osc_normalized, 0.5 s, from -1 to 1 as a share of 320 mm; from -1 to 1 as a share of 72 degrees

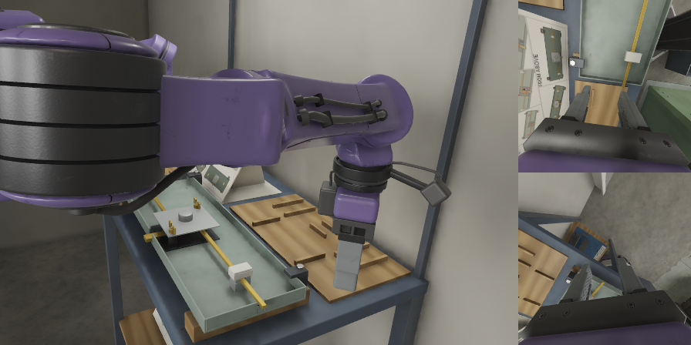R 438 -434 172, 0 0 -100, -71 -71 0, 49. L 393 247 169, 0 0 -100, -100 4 0, 51. Base. Camera 92 -778 483, 47 80 -36, 87 -49 5

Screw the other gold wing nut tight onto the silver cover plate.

done
